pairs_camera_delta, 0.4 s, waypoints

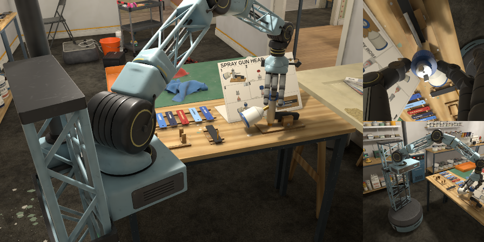R 416 -130 1503, 3 87 49, -23 48 -85, 47, tips 0 -35 176, 30 99 175, 0 35 178, -30 99 175. Base. Camera 1628, -4 -87 -49

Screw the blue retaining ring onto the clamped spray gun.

position x=+0 y=+2 z=+1 rotation rx=-0.9 ry=-29.5 rz=-16.5 grip=+7 thumb thumb_x=+0 thumb_y=-5 thumb_z=+0 index index_x=+0 index_y=+0 index_z=+0 middle middle_x=+0 middle_y=+4 middle_z=+0 ring ring_x=+0 ring_y=+0 ring_z=+0 | base forward=+0 left=+0 turn_left=+0.0
